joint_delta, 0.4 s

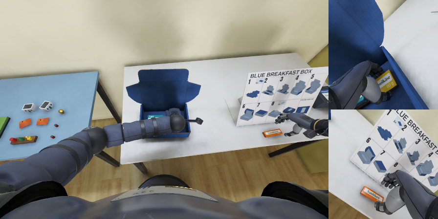R joints -21 60 13 77 90 -44 -43, 407 -592 85, 0 0 -100, 98 18 0, 52, tips 15 13 124, 21 80 126, 4 80 125, -12 81 122, -27 83 109. L joints 38 6 -83 81 2 -76 83, 473 -63 22, 0 0 -100, -100 -2 0, 50, tips 15 -15 124, 20 -80 125, 4 -80 125, -12 -80 122, -28 -77 109. Torso joints 809. Base. Head 0 58. Camera 119 -1 725, 53 0 -85, 0 -100 0

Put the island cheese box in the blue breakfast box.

R501500499499500500499500t500500500i500500500m500500500r500500500l500501500 L498500499499498502501506t500502500i500496500m500496500r500496500l500496500 B500500500
